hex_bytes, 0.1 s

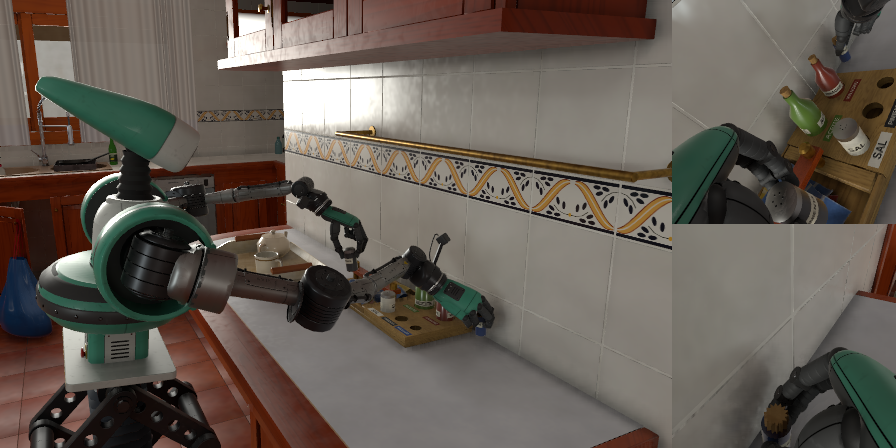R 339 528 1234, 49 79 38, 64 -3 -76, 19, tips 15 28 124, 24 62 125, 7 62 125, -10 42 56, -22 41 51. L 37 435 1473, 15 99 -4, -97 16 17, 24, tips 15 -26 125, 24 -64 125, 6 -64 125, -10 -43 56, -22 -42 51. Base. Camera 591, 0 23 97, 100 1 0

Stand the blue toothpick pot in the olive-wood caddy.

80E7D978682B8037C8F3D800800800800800800800800800800800800800800800800800800800800800E88800800800800800800800800800800800800800800800800800800
